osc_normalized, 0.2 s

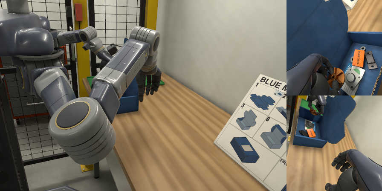R 397 -203 1024, 0 1 -100, 57 82 0, 46, tips 14 17 124, 21 78 125, 4 77 125, -13 77 122, -27 80 109. L 379 179 960, 0 1 -100, -86 51 0, 7, tips 18 -31 107, 19 -62 108, 6 -45 63, -10 -42 56, -22 -42 51. Base. Camera 113 -823 1321, 38 83 -40, 92 -39 6

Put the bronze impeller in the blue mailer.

[0.001, -0.003, -0.001, 0.000, 0.000, 0.000, 0.05, 0.000, 0.000, 0.000, 0.000, 0.000, 0.000, 0.000, 0.000, 0.000, 0.000, 0.000, 0.000, 0.000, 0.000, 0.000, 0.011, -0.103, -0.198, -0.013, 0.002, 0.029, 1.00, 0.000, 0.000, 0.000, 0.000, 0.000, 0.000, 0.000, 0.000, 0.000, 0.000, 0.000, 0.000, 0.000, 0.000, 0.000, 0.000, 0.000, 0.000]
